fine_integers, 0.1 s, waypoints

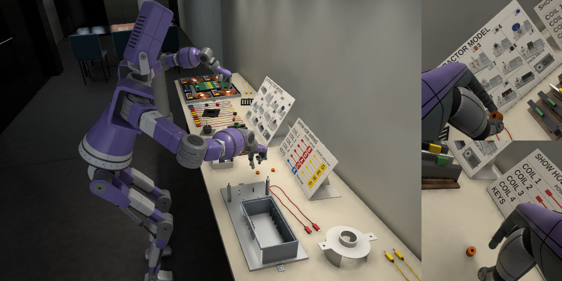R 565 -195 79, 0 1 -100, 83 56 0, 19, tips 15 23 124, 15 70 125, 7 43 74, -10 40 66. L 540 323 272, 0 0 -100, -99 15 0, 4, tips 16 -33 124, 17 -59 126, 6 -45 63, -10 -43 56. Base. Camera 198 -1318 883, 12 86 -49, 98 -17 -6
56492,-19512,7920,-14719,-27729,-83,1860,1489,2304,12432,1529,7021,12532,666,4307,7434,-995,4016,6579,54018,32309,27210,20522,-23757,-53,389,1626,-3316,12408,1662,-5913,12571,640,-4497,6269,-1000,-4328,5559,0,0,0

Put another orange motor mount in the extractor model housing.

56858,-18828,6421,-14743,-27755,-114,1967,1561,2222,12452,1523,7063,12496,663,4316,7454,-994,4010,6431,54037,32304,27237,20521,-23763,-140,0,1850,-4985,11813,1880,-4241,11952,637,-4497,6258,-996,-4235,5644,35,4,6
